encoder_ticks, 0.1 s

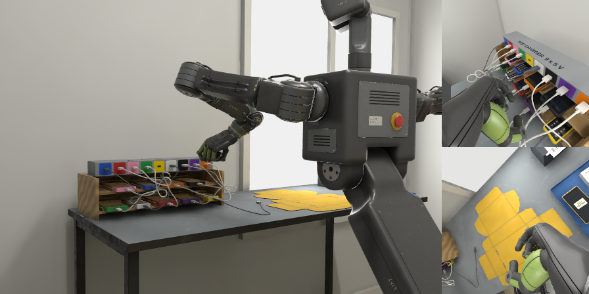R joints 116 79 -114 76 -52 77 -120, 471 -420 265, -3 91 -42, 55 -33 -77, 8, tips 17 30 107, 18 64 108, 6 44 74, -10 40 66, -21 39 59. L joints 106 34 -116 116 -118 100 -7, 499 211 177, 45 -4 -89, -12 -99 -2, 15, tips 17 -26 106, 18 -68 108, 6 -44 74, -10 -41 66, -21 -39 59. Torso joints 416. Base. Camera -830 940 303, 86 -50 -5, -50 -87 1
3370,2944,754,2912,1460,2923,680,8,17,30,107,18,64,108,6,44,74,-10,40,66,-21,39,59,3259,2438,730,3366,701,3191,1965,15,17,-26,106,18,-68,108,6,-44,74,-10,-41,66,-21,-39,59,416,0,0,2048

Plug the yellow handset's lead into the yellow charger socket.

3371,2944,754,2913,1460,2923,681,9,17,30,107,18,63,108,6,44,75,-10,40,66,-21,39,59,3230,2330,755,3339,720,3206,2008,15,17,-26,106,18,-69,108,6,-44,74,-10,-40,66,-21,-40,59,417,0,0,2048
